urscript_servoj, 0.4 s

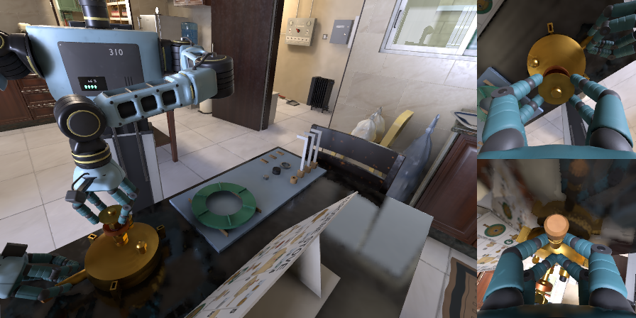R joints 45 42 -66 70 -63 62 -28, 494 -132 818, -5 78 -63, -88 -33 -34, 14, tips 18 -16 130, 19 14 130, -19 5 130, -19 -5 130. L joints 88 11 -97 83 -91 83 -37, 462 -21 940, 0 0 -100, -33 -94 0, 38, tips 19 27 130, 19 -28 131, -19 -28 131, -19 27 131. Torso joints 725. Base. Camera 892 77 1302, -78 37 -51, 40 92 5
servoj([0.7884, 0.7323, -1.1489, 1.2145, -1.0949, 1.0865, -0.4850]) # right
rq_move(222) # right
set_thumb([0.018, -0.016, 0.130]) # right
set_index([0.019, 0.014, 0.130]) # right
set_middle([-0.019, 0.005, 0.130]) # right
set_ring([-0.019, -0.005, 0.130]) # right
servoj([1.5404, 0.1849, -1.6914, 1.4528, -1.5841, 1.4428, -0.6375]) # left
rq_move(167) # left
set_thumb([0.019, 0.027, 0.130]) # left
set_index([0.019, -0.028, 0.131]) # left
set_middle([-0.019, -0.028, 0.131]) # left
set_ring([-0.019, 0.027, 0.131]) # left
set_torso([0.725])
set_base([0.000, 0.000, 0.0000])

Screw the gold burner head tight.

rq_move(255) # right
set_thumb([0.018, -0.003, 0.125]) # right
set_index([0.021, -0.008, 0.119]) # right
set_middle([-0.019, -0.016, 0.118]) # right
set_ring([-0.019, 0.017, 0.118]) # right
servoj([1.5407, 0.1837, -1.6907, 1.4485, -1.5832, 1.4455, -0.8151]) # left
rq_move(201) # left
set_thumb([0.019, 0.020, 0.129]) # left
set_index([0.019, -0.013, 0.127]) # left
set_middle([-0.019, -0.015, 0.128]) # left
set_ring([-0.019, 0.014, 0.128]) # left
set_base([0.000, 0.000, -0.0003])
